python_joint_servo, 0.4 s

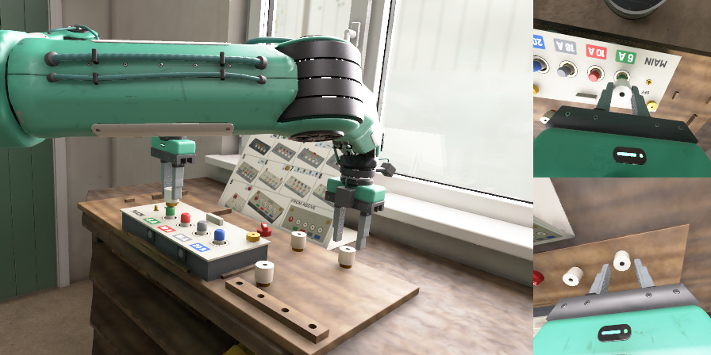R joints 97 39 -111 68 -79 77 -153, 729 -346 857, 0 0 -100, 0 -100 0, 45. L joints 105 16 -107 103 -79 74 82, 518 -8 905, 0 0 -100, 1 100 0, 32. Torso joints 558. Base. Camera 40 -778 1145, 69 69 -21, 71 -70 8
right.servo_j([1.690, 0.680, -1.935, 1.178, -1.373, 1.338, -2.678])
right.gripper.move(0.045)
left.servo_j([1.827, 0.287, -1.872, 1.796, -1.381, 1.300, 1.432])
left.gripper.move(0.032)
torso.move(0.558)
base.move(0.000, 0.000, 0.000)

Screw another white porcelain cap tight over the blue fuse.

right.servo_j([1.651, 0.675, -1.937, 1.167, -1.387, 1.303, -2.680])
left.servo_j([1.808, 0.283, -1.886, 1.798, -1.404, 1.283, 1.441])
left.gripper.move(0.000)
